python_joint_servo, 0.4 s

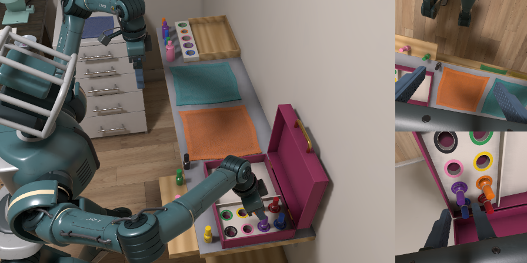R joints 120 36 -121 84 -80 64 -136, 602 -222 916, 39 0 -92, 0 100 0, 34. L joints 158 35 -112 96 -35 105 -122, 317 154 1156, 0 0 -100, 0 100 0, 110. Torso joints 250. Base. Camera 318 -872 1910, 12 70 -70, 99 -17 -1
right.servo_j([2.092, 0.631, -2.113, 1.469, -1.404, 1.117, -2.371])
right.gripper.move(0.034)
left.servo_j([2.753, 0.606, -1.952, 1.677, -0.603, 1.838, -2.125])
left.gripper.move(0.110)
torso.move(0.250)
base.move(0.000, 0.000, 0.000)

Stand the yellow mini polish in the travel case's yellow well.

right.servo_j([2.220, 0.804, -2.134, 1.844, -1.492, 1.159, -2.170])
right.gripper.move(0.037)
